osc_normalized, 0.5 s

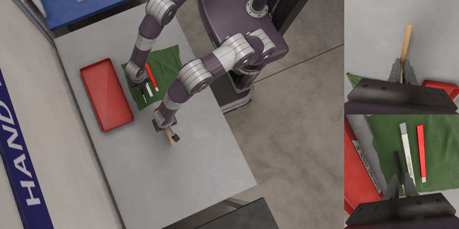R 493 39 45, 1 0 -100, -100 2 -1, 21. L 460 272 73, -1 0 -100, 100 1 -1, 12. Base. Camera 514 528 1462, -7 -21 -98, -93 38 -1

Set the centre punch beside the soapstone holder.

[0.005, 0.003, -0.054, 0.000, 0.000, 0.000, 0.56, 0.000, 0.000, 0.000, 0.000, 0.000, 0.000, 1.00, 0.000, 0.000, 0.000]
